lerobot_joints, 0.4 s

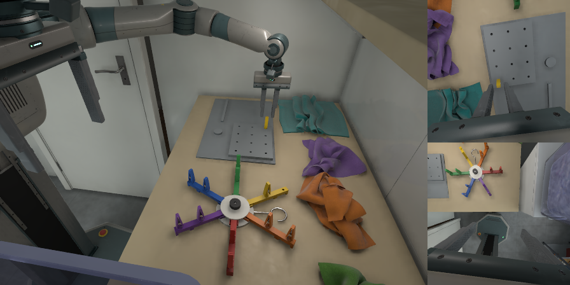R joints 124 25 -97 124 -60 80 -85, 411 -53 358, 0 0 -100, 0 -100 0, 128. L joints 89 54 -105 61 97 -76 -74, 683 562 91, 0 0 -100, -99 -16 0, 30. Torso joints 773. Base. Camera 753 -278 592, -27 74 -62, 95 32 -3
{"right_j1.pos": 123.8, "right_j2.pos": 24.9, "right_j3.pos": -96.5, "right_j4.pos": 124.2, "right_j5.pos": -60.0, "right_j6.pos": 80.3, "right_j7.pos": -85.1, "right_grip.pos": 100, "left_j1.pos": 89.4, "left_j2.pos": 53.9, "left_j3.pos": -104.7, "left_j4.pos": 61.3, "left_j5.pos": 97.0, "left_j6.pos": -76.4, "left_j7.pos": -74.0, "left_grip.pos": 24, "t1.pos": 773.2, "forward.pos": 0.0, "left.pos": 0.0, "turn_left.pos": 0.0}

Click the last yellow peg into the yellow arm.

{"right_j1.pos": 123.8, "right_j2.pos": 24.9, "right_j3.pos": -96.5, "right_j4.pos": 124.2, "right_j5.pos": -60.0, "right_j6.pos": 80.3, "right_j7.pos": -85.1, "right_grip.pos": 100, "left_j1.pos": 85.8, "left_j2.pos": 52.9, "left_j3.pos": -104.1, "left_j4.pos": 59.8, "left_j5.pos": 96.7, "left_j6.pos": -73.5, "left_j7.pos": -74.4, "left_grip.pos": 24, "t1.pos": 773.2, "forward.pos": 0.0, "left.pos": 0.0, "turn_left.pos": 0.0}
